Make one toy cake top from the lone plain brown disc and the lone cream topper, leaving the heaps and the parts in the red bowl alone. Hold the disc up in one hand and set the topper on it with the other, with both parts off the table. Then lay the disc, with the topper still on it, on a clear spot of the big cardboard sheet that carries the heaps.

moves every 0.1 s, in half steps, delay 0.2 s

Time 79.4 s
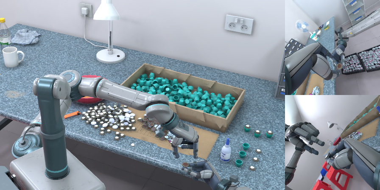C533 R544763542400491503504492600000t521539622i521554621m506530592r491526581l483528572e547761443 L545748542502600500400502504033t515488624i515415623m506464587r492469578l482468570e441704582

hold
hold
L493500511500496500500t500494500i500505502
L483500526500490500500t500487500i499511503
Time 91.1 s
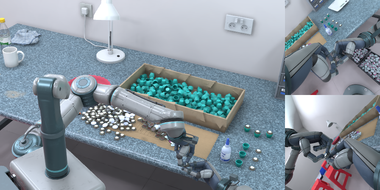C533 R544763542400493503503495600000t521539622i521554621m506530592r491526581l483528572e548759442 L544760542495596474447475419000t518466605i519443604m507467573r492471566l483469558e455705575

hold
Lt499498497r500500498l500500501
Lt499499498i500502499r500500499
Lt500501500i500499500r500500501l501500500
Lt501502501i500498501r500500501l501500500
Lt501504500i500496501r499500500
Lt500505501i499496501r500500499
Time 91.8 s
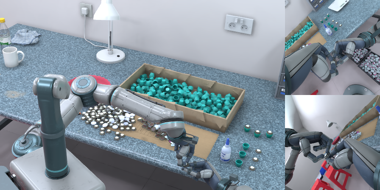C533 R544763542400493503503495600000t521539622i521554621m506530592r491526581l483528572e548759442 L544760542495596474447475419000t517467605i519443604m507467573r492471566l483469558e455705575

Lt500501500i499494501m500500502r500500501l500500501
Lt500499499
Ri500501500 Li500496500
Ri500504501 Li500497500l500500501
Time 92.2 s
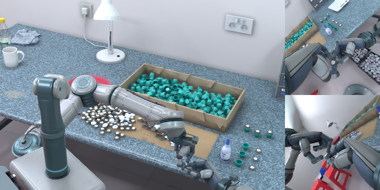C533 R544763542400493503503495600000t521539622i521554621m506530592r491526581l483528572e548759442 L544760542495596474447475419003t518471606i519439605m507467573r492471567l483470558e455704575

Ri500503501 Li500499500m500500501r500500501l500500502
Ri500499500 L500498500i500501500m500499506r500500503l500499504
L500494500t499499500m500498508l500500505
L500486500m500497508r500499503l500500506
